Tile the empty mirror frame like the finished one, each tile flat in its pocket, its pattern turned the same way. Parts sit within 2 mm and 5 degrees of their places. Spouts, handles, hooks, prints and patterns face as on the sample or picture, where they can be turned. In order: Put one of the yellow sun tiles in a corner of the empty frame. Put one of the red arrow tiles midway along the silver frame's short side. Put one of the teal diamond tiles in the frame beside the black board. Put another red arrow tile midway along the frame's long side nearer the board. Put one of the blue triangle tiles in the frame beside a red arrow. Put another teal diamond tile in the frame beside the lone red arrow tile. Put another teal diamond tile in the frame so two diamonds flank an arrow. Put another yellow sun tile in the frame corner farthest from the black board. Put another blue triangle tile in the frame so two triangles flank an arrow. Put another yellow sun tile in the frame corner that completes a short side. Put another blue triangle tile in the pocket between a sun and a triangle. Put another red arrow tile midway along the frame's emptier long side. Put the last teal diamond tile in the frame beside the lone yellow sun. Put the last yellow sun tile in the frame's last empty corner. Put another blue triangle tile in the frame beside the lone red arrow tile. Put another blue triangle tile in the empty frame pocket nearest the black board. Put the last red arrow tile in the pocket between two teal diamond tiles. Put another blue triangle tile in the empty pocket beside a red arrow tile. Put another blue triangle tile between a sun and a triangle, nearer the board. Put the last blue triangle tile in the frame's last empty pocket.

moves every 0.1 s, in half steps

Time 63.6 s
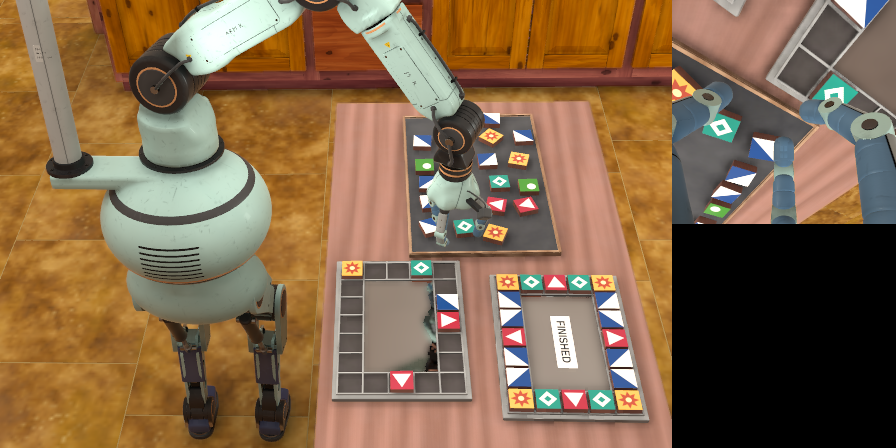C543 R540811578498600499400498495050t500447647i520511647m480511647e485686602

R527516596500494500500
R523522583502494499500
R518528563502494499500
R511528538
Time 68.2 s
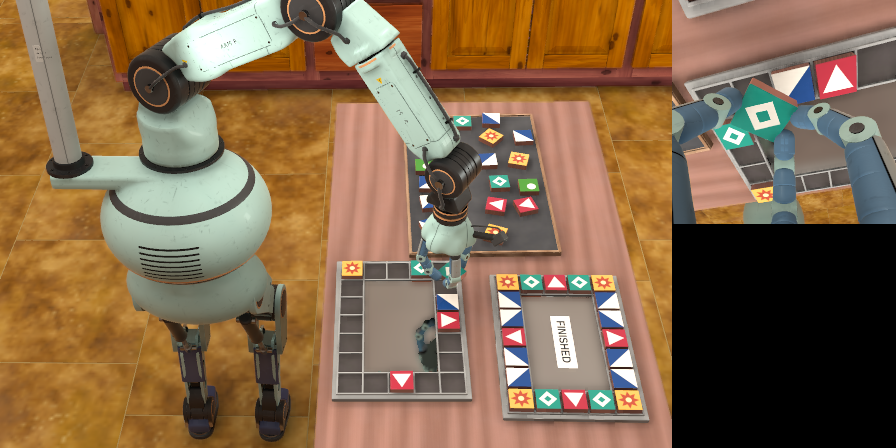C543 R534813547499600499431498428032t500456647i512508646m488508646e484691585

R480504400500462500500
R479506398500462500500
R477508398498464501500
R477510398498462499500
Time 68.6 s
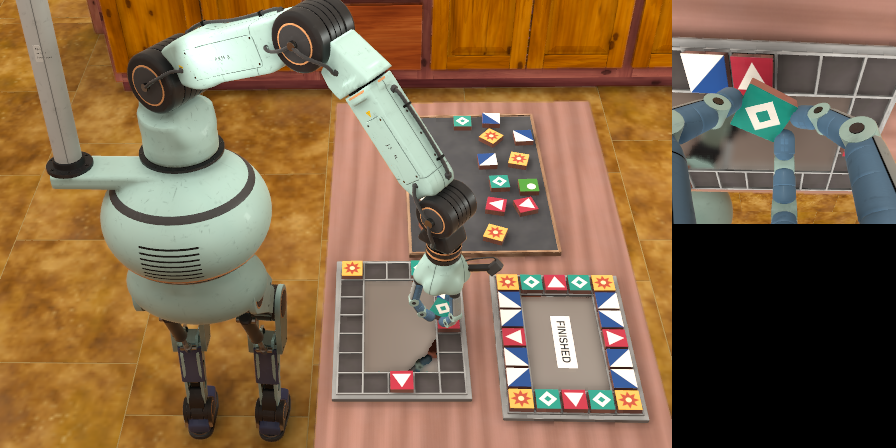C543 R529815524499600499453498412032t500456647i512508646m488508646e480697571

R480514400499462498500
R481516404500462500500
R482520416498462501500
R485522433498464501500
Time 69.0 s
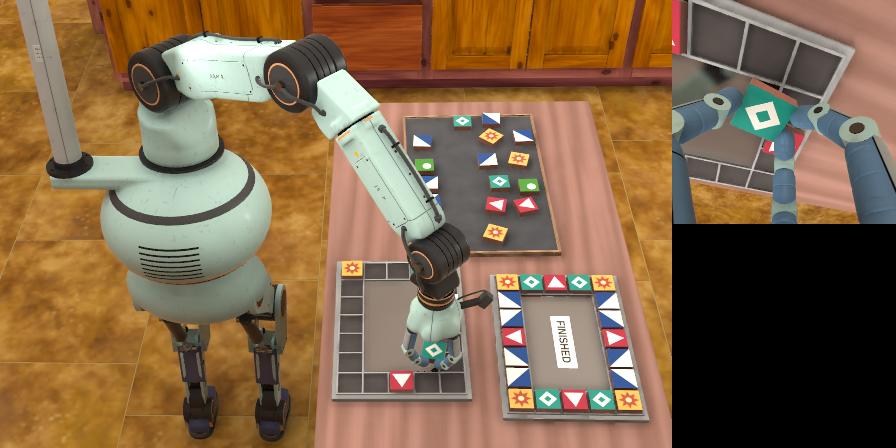C543 R525818504499600499481498402032t500456647i512508646m488508646e477707559

R490522457498470501500
R495520474498480499500
R499512488499490498500
R501504496500496500500
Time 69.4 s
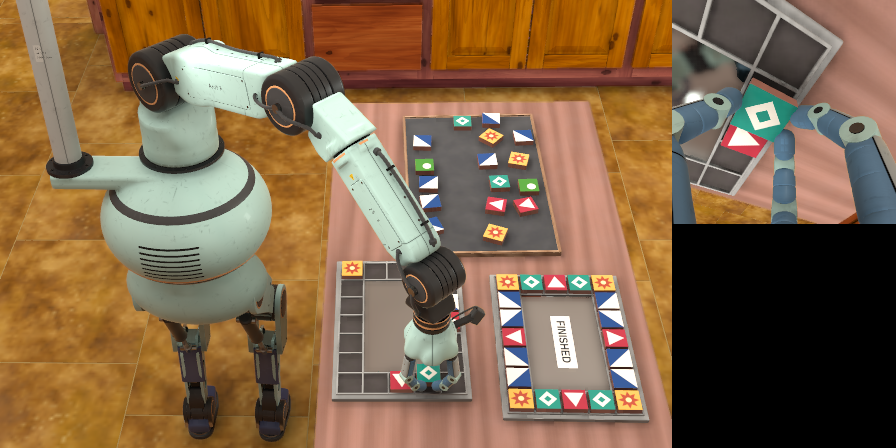C543 R523822497500600498497498400032t500456647i512508646m488508646e476713555

R500500500
hold
hold
R498508501
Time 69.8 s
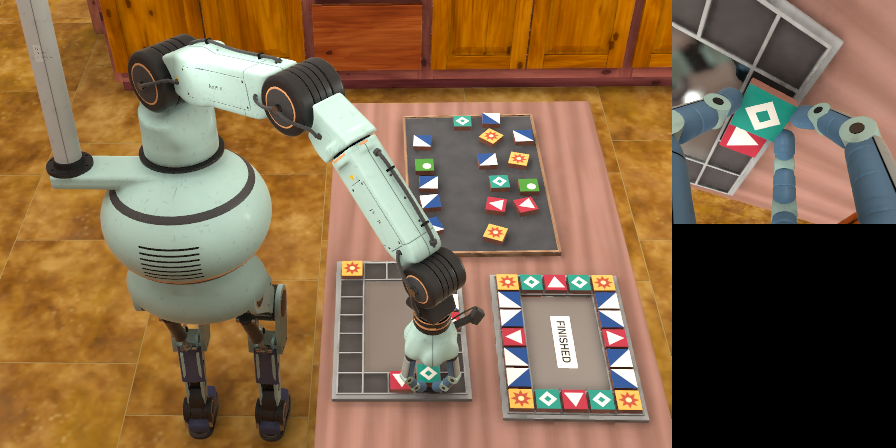C543 R523822497500600498497498400032t500456647i512508646m488508646e476713555

R496516501500502500500
R498518501
R500512500
R500508500
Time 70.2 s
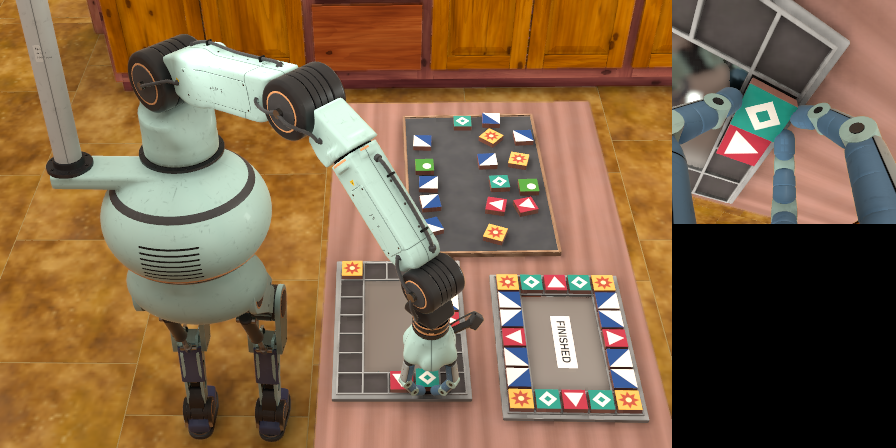C543 R523825497500600498497498400032t500456647i512508646m488508646e476715554

R500506500
hold
hold
hold
Rt500488500i509505500m491505500
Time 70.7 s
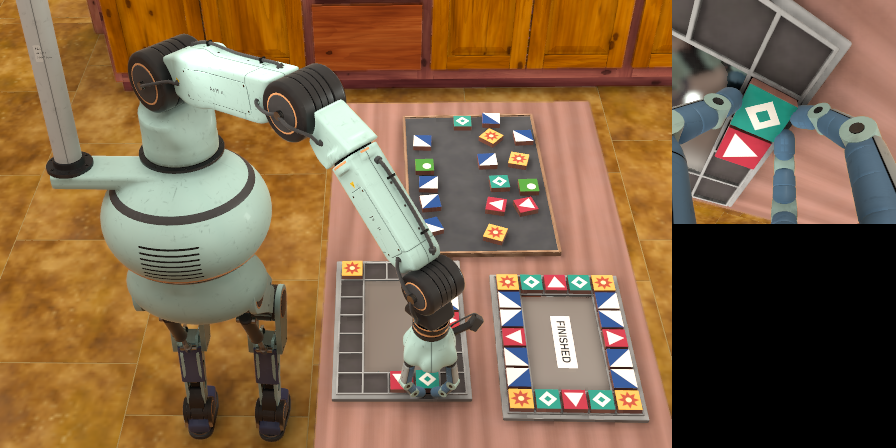C543 R523826497500600498497498400032t500456647i512508646m488508646e476716554

Rt500481499i508504499m492504499
Rt500477498i508505499m492505499
Rt500496499i504503500m496503500
Rt500508501i501501501m499501501
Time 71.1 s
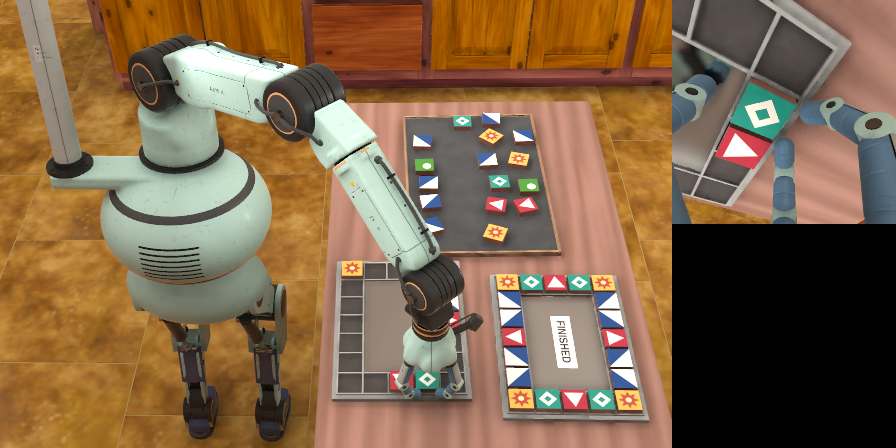C543 R523826497500600498497498400058t500436645i520512645m480512645e476715554

Rt500511501i500499501m501499501
Rt500507501i499499501m501499501
hold
hold
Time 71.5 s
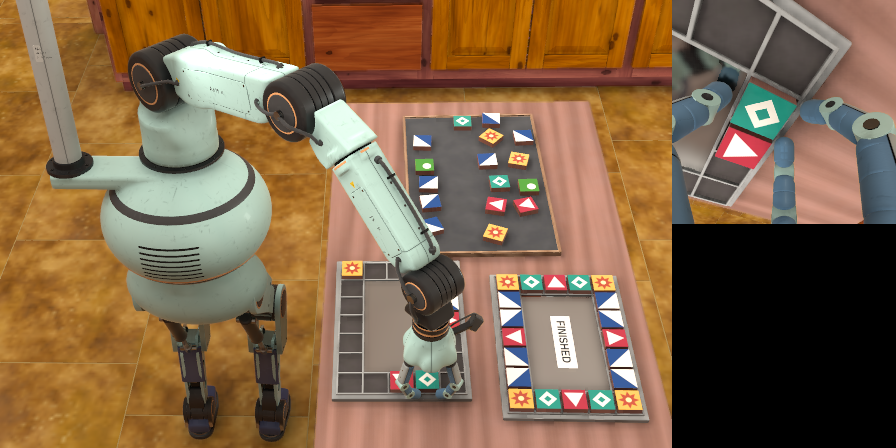C543 R523826497500600498497498400050t500447647i520512647m480512646e476716554

hold
R500486500
R501472502
R503466512
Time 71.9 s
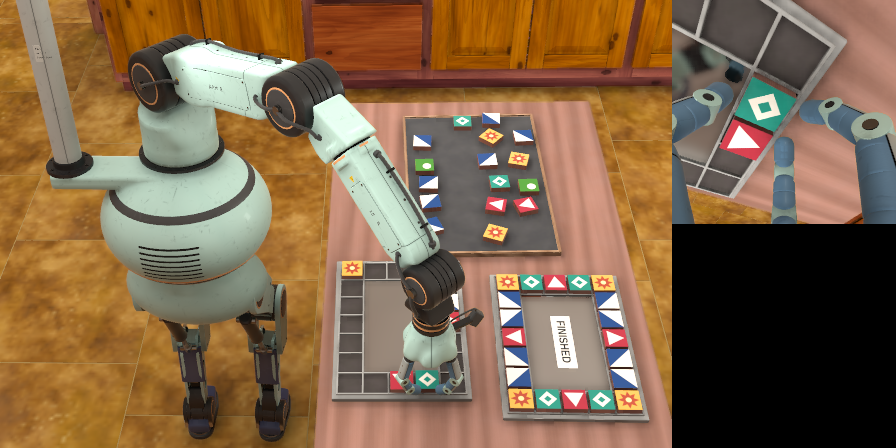C543 R523822497500600498497498400050t500448647i520512647m480512646e476713555

R508464523
R517464545
R525468566500498500500
R532472582
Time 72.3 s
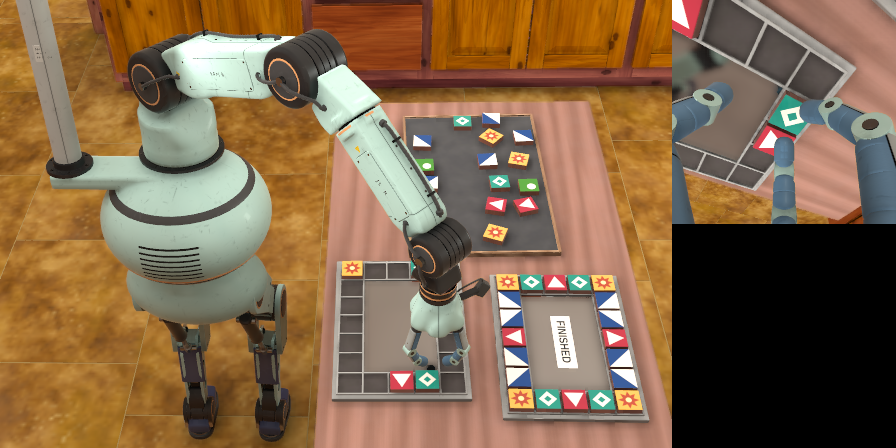C543 R527815509500600497498497400050t500448647i520512647m480512646e478704561

R536478592
R538482597
R539486599
R537490600502498499500
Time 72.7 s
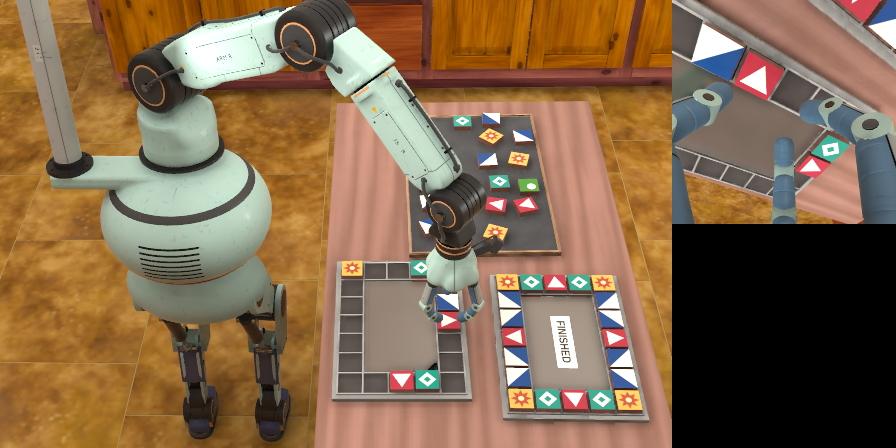C543 R535811530500600497498497400050t500448647i520512647m480512646e482696574

R537492600
R536494598
R538496597
R538498597500498500500
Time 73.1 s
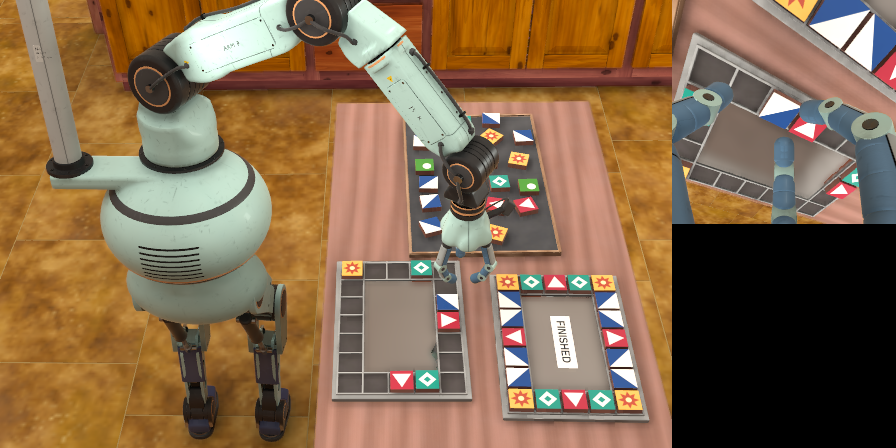C543 R544810551500600497499497400050t500448647i520512647m480512646e486693587

R537500600
R537500600
R538500597
R538502597502498499500
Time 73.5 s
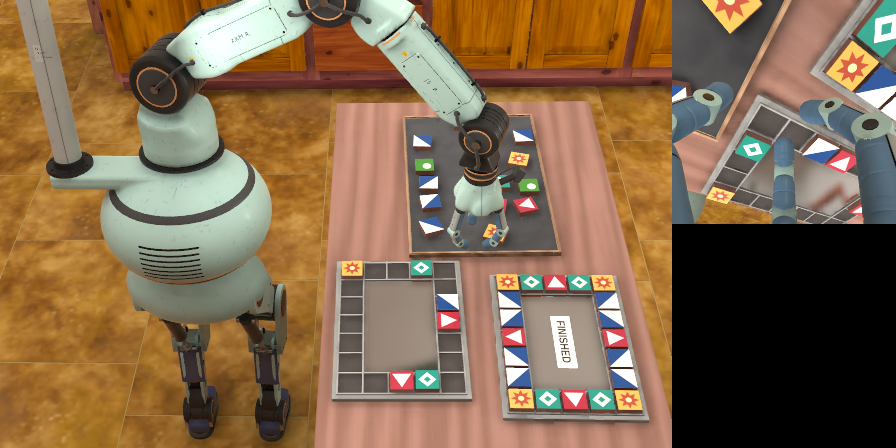C543 R551810570500600497499497400050t500448647i520512647m480512646e490692600

R538504597
R538504597
R536506598
R537508600500498500500
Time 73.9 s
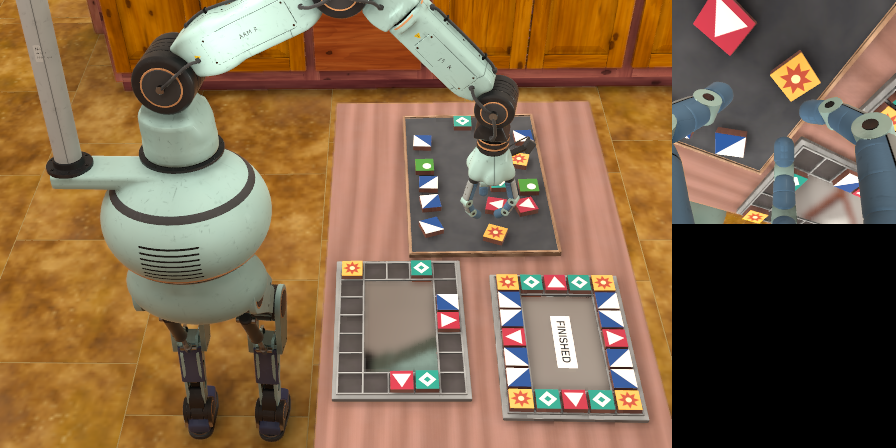C543 R560812594500600497500497400050t500448647i520512647m480512646e493695611

R536510598
R536512598
R537514595502498499500
R532518582
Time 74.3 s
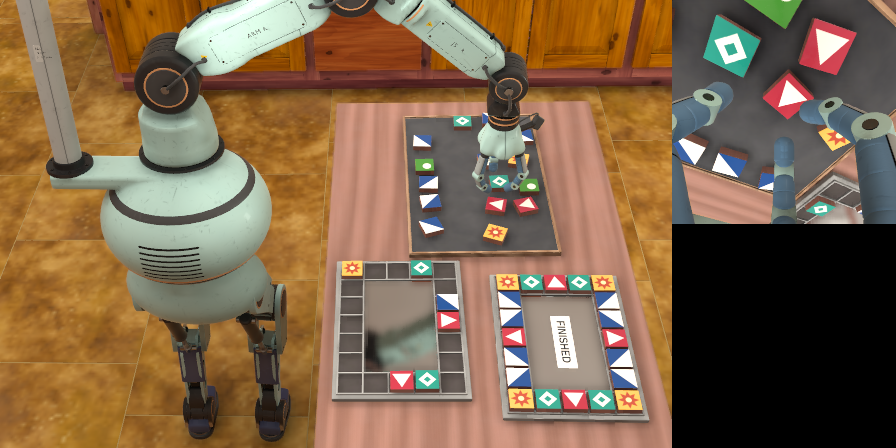C543 R568814615500600497502497400050t500448647i520512647m480512646e496701622

R525520566
R517520545
R511518526
R505512511
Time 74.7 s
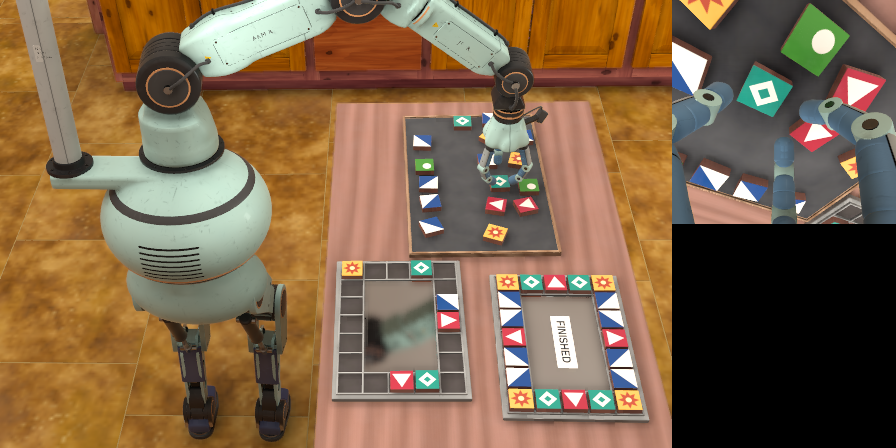C543 R572818624500600498502498400050t500448647i520512647m480512646e499708627

R501504502
hold
hold
R502514499500498500500
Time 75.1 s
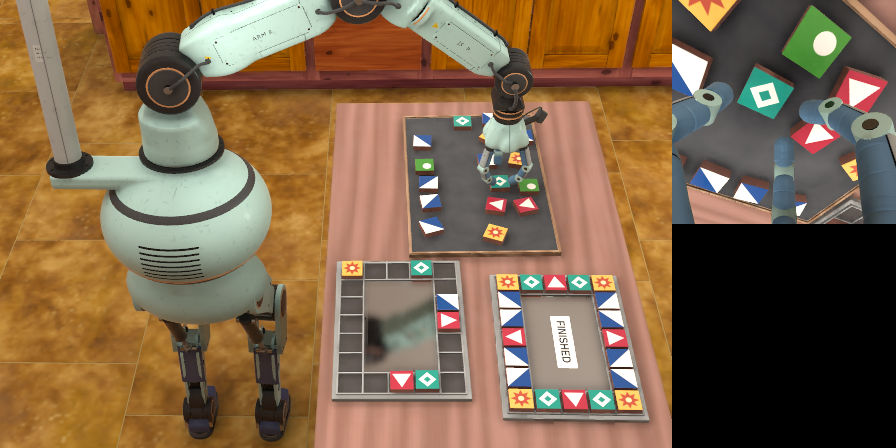C543 R572819624500600498502498400050t500448647i520512647m480512646e499708628

R502528499
R502530499
R502524499
R500520500
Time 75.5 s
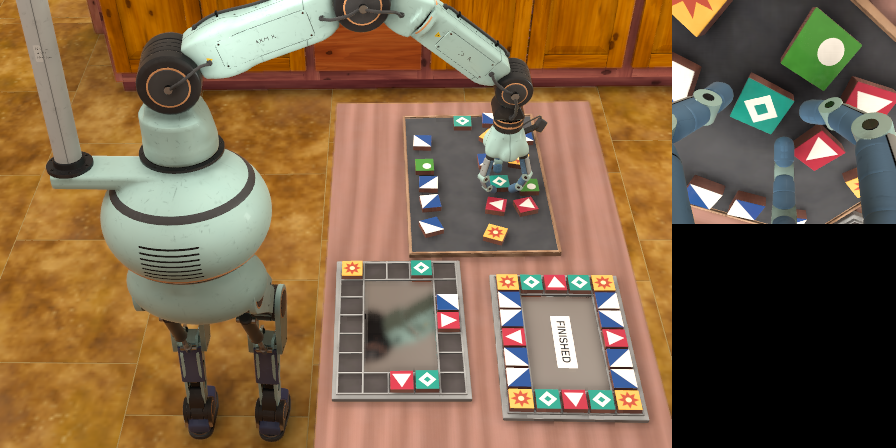C543 R572825624500600498503498400050t500448647i520512647m480512646e500712627

R498514501
R501506502
hold
R500500500
hold
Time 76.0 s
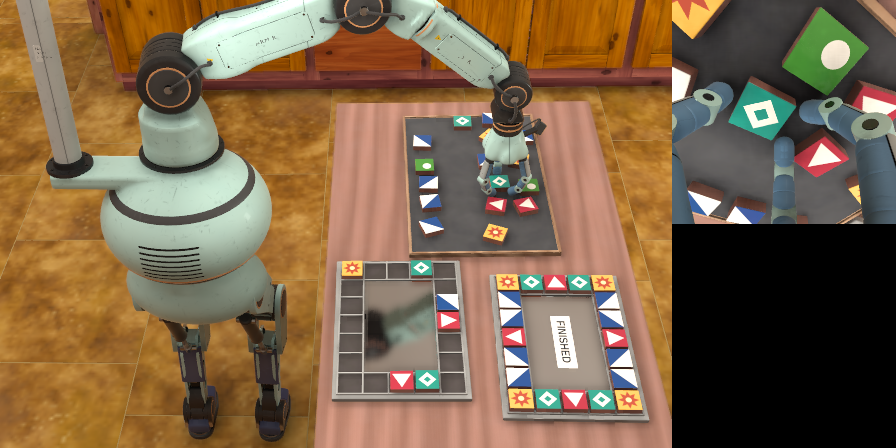C543 R572826624500600498503498400050t500448647i520512647m480512646e501713628

Rt500509500i494496500m507496500
hold
hold
Rt500503500
Rt500505499i496498499m502498500
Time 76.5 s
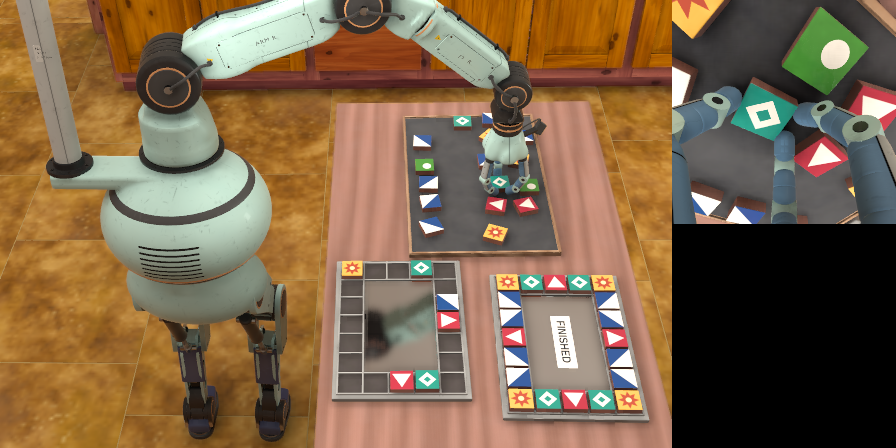C543 R572826624500600498503498400036t500455647i515509647m486509647e501713627

Rt500506499i495497499m502497500
Rt500508498i495496498m503496499
Rt500508498i496495498
Rt500509498m503495497
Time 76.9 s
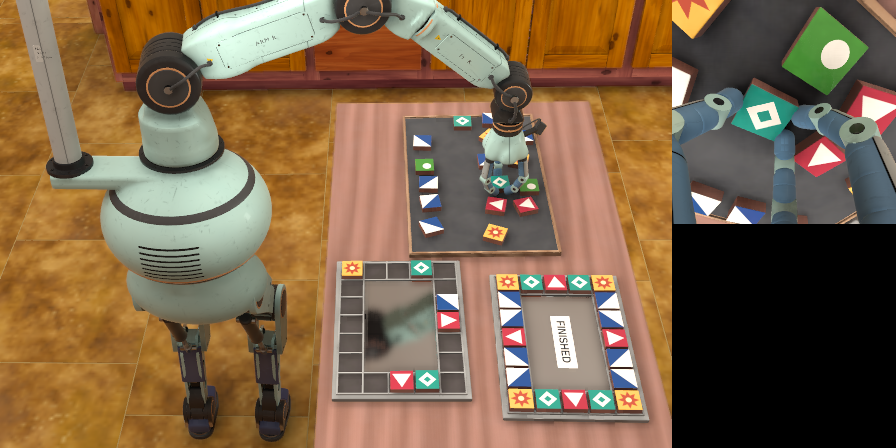C543 R572826624500600498503498400034t500456646i512509647m487508647e501713628

Rt500509499i498494498
hold
hold
R500484500
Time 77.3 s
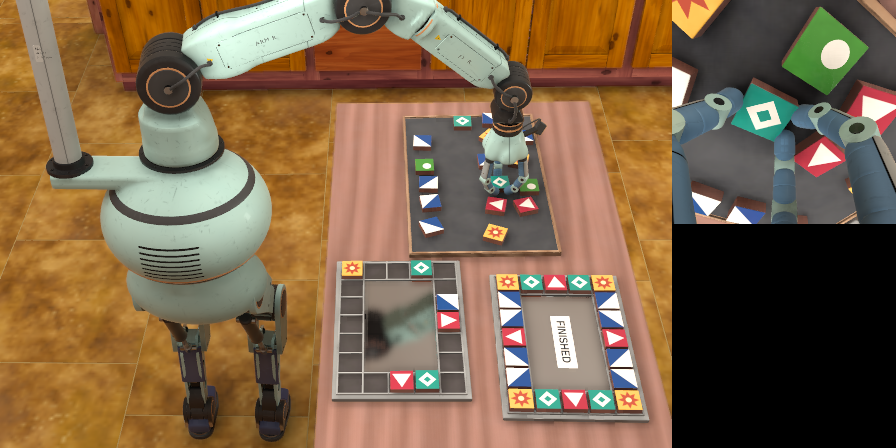C543 R572826624500600498503498400033t500456647i513508647m487508646e501713628

R499470498
R492464488
R484468471
R473470449
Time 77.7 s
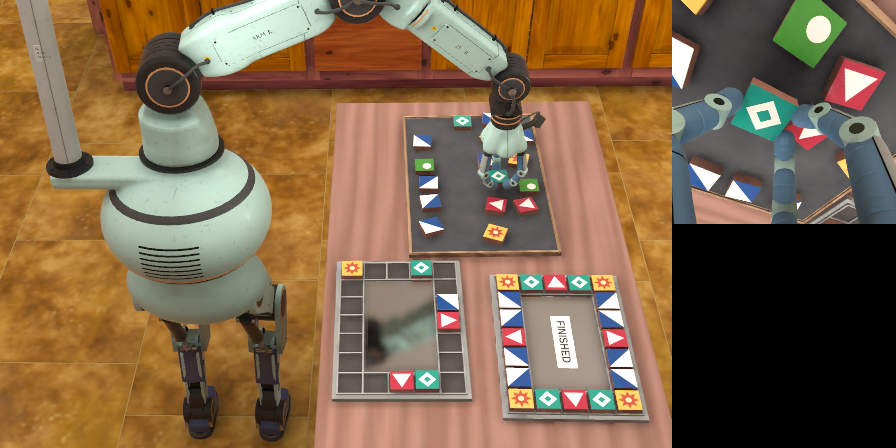C543 R569819620500600498503498400033t500456647i513508647m487508646e499707626

R462476432500502500500
R453480416
R449486408
R446488405
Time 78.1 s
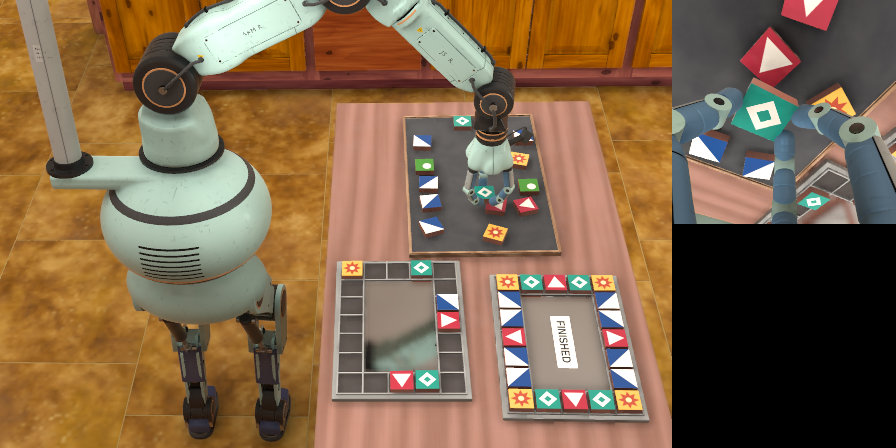C543 R559815601501600498502498400033t500456647i513508647m487508646e494697618

R445490401501502502500
R446494403
R446496405
R446496403498502501500
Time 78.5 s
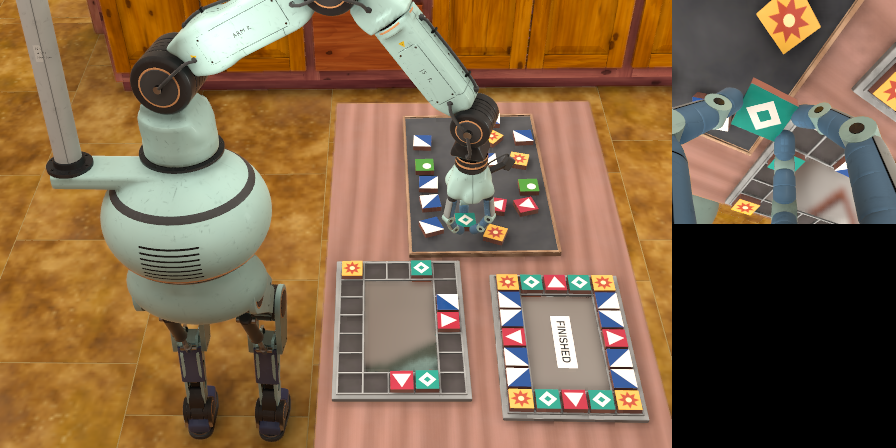C543 R547813580500600499501499400033t500456647i513508647m487508646e490690606

R447498403
R446500403
R446500403
R446500403
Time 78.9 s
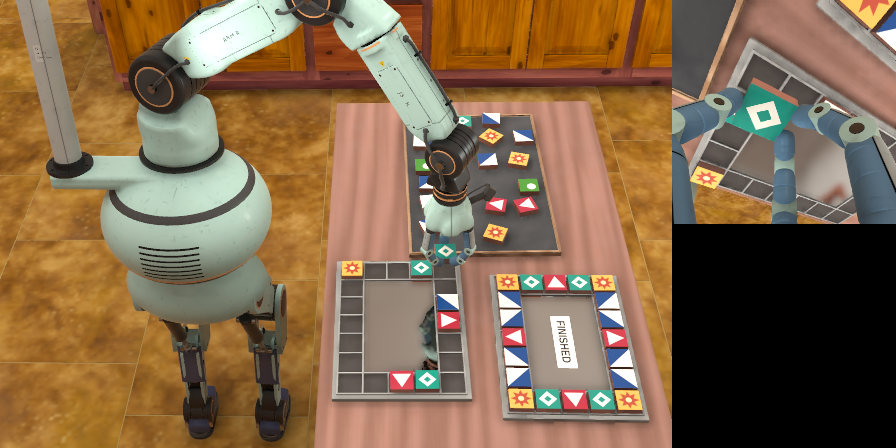C543 R535813559500600498500498400033t500456647i513508647m487508646e485687594

R446502403
R447504403498502501500
R447506403
R446506403
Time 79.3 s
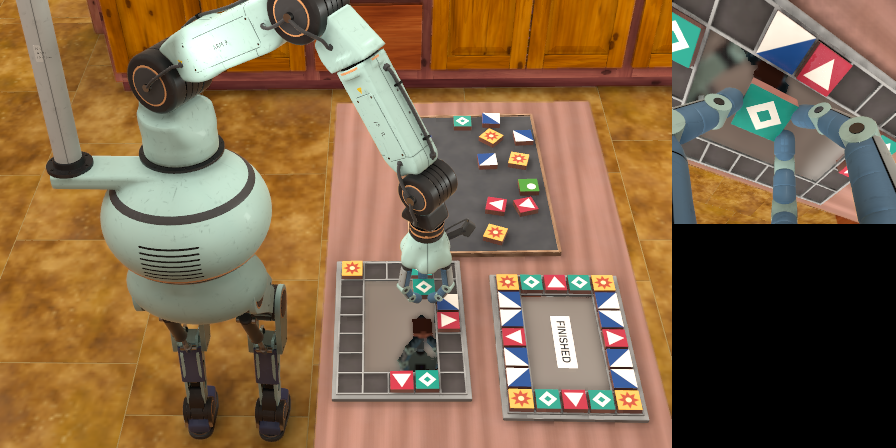C543 R523814538500600498499498400033t500456647i513508647m487508646e479688580

R446506403500502500500
R446508403
R446510405
R446512405
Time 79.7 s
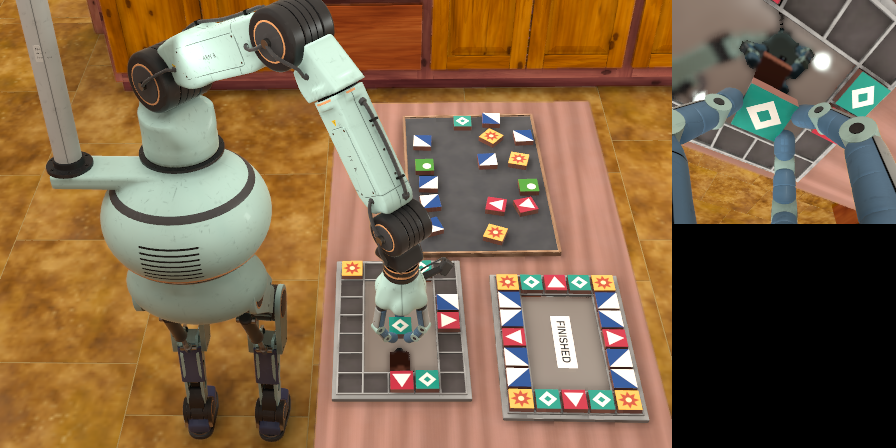C543 R511816516500600499499499400033t500456647i513508647m487508646e473691567

R449514406498502501500
R454518419
R463518436
R477518457
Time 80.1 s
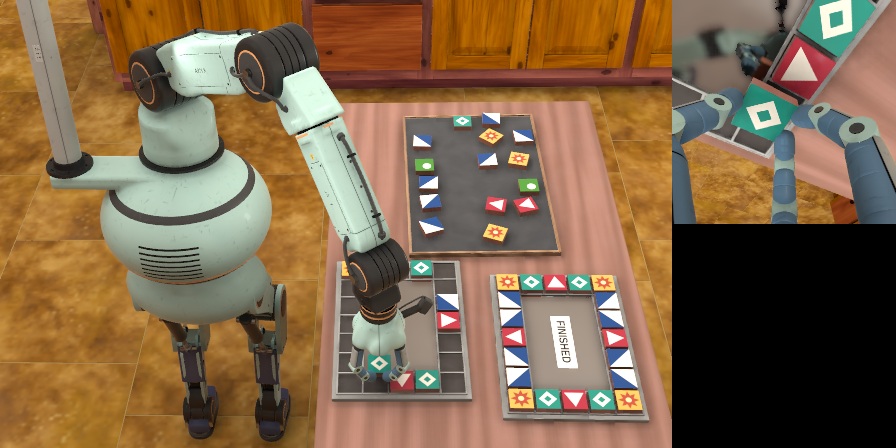C543 R502820500500600498498498400033t500456647i513508647m487508646e467697555

R487518475
R495512489
R499504496
R500500500
hold
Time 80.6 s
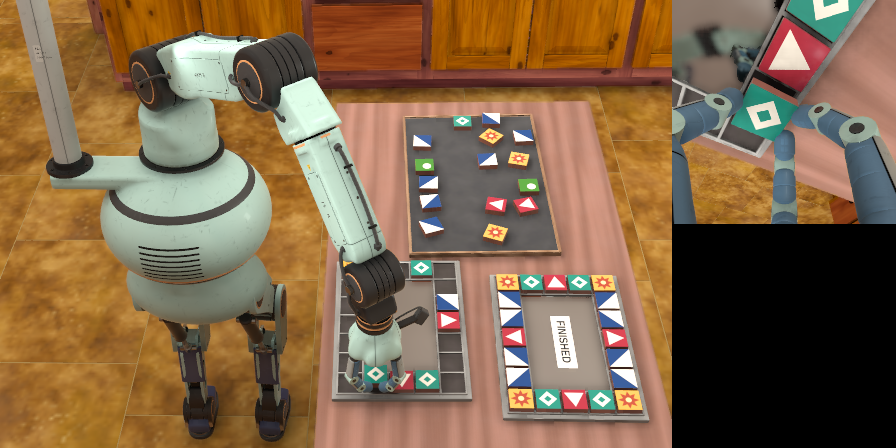C543 R501822498500600498498498400033t500456647i513508647m487508646e466700553

R500500500
R500508500500502500500
R499514502
R501516502500502500500
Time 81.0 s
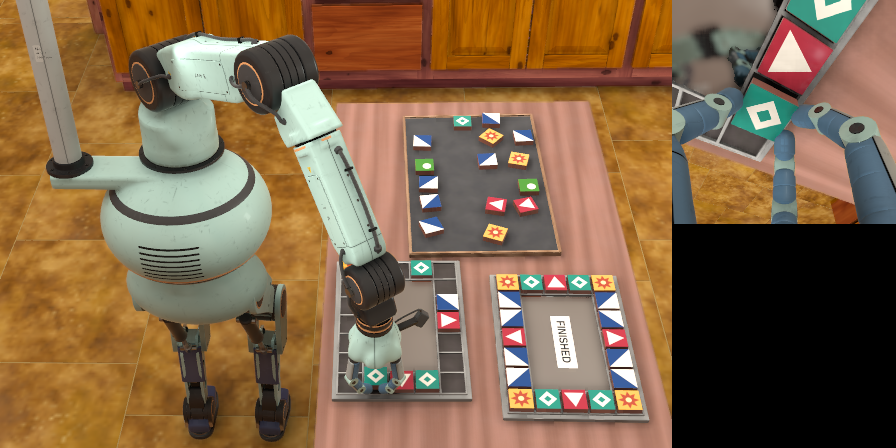C543 R500824498500600498497498400033t500456647i513508647m487508646e467701553

R500514500
R500508500
R500504500
hold
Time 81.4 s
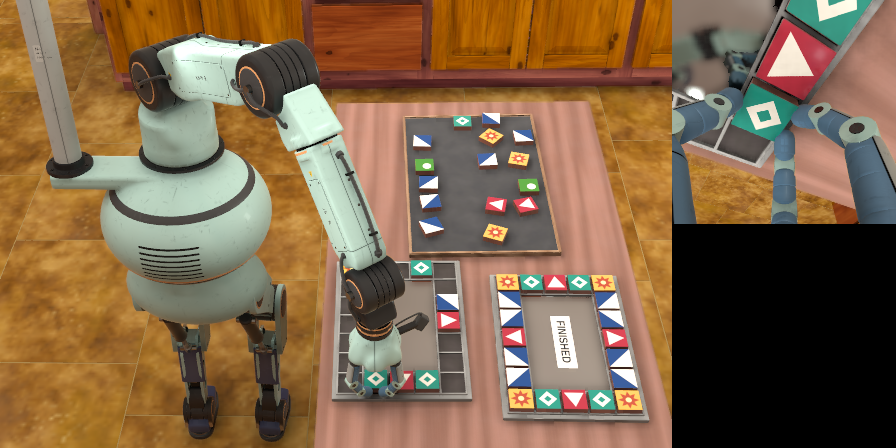C543 R501826498500600498496498400033t500456647i513508647m487508646e467702552

R500502500
hold
hold
Rt500490500i508504500m492504500
Rt500482499i508504499m492504499
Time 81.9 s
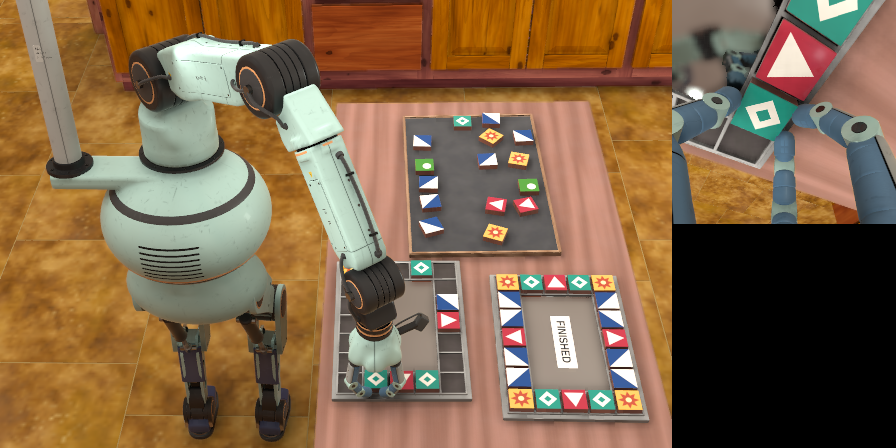C543 R501826498500600498496498400040t500452647i515509647m484509646e467702552

Rt500476497m492504498
Rt500493499i505503500m495503500
Rt500506501i501501501m499501501
Rt500511502i500500501m501499502
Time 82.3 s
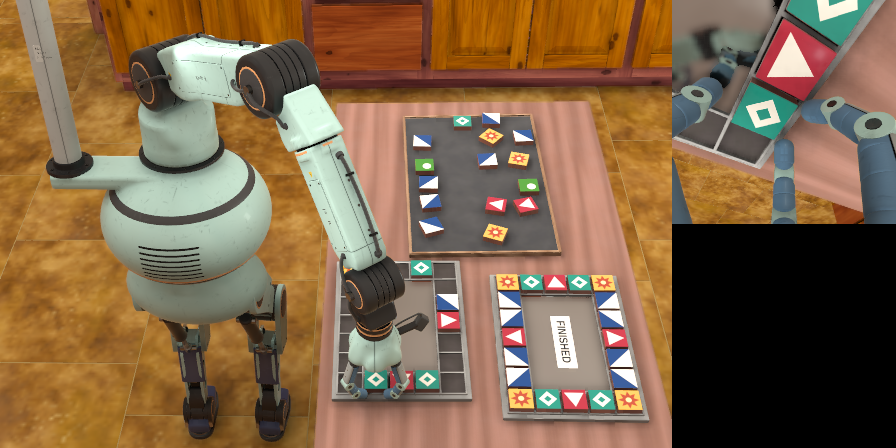C543 R501826498500600498496498400055t500442646i521512647m479513646e467702552

Ri499499500
Rt500504500
hold
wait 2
R500486500
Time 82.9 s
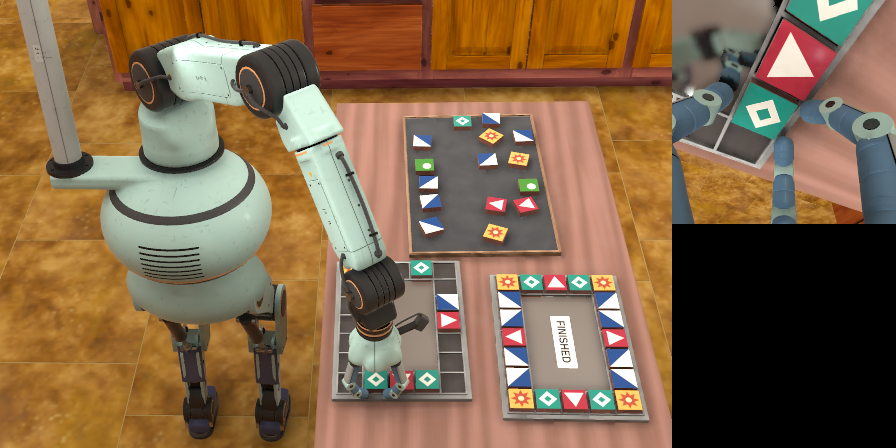C543 R501826498500600498496498400050t500448647i520512646m480511647e467702552

R501472502
R504466513500502500500
R510466526500506500500
R522466548500508500500
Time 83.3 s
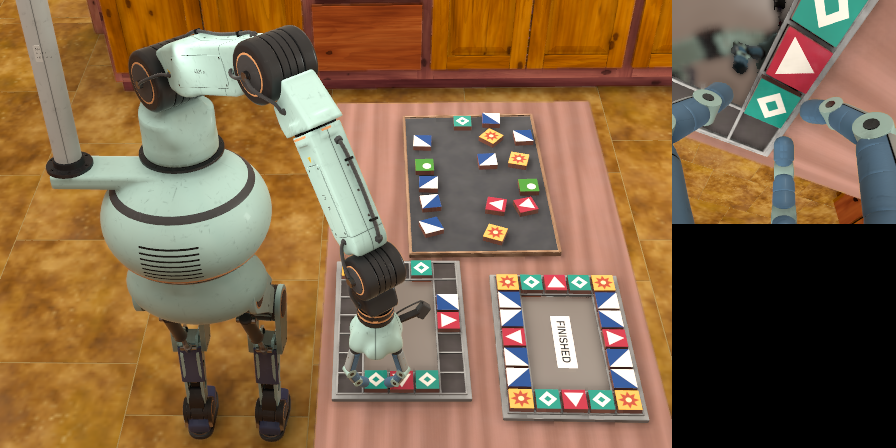C543 R501819501500600498494498400050t500448647i520512646m480511647e467697555

R530472570500510500500
R535476588501512502500
R538480597502512501500
R541484601502512499500
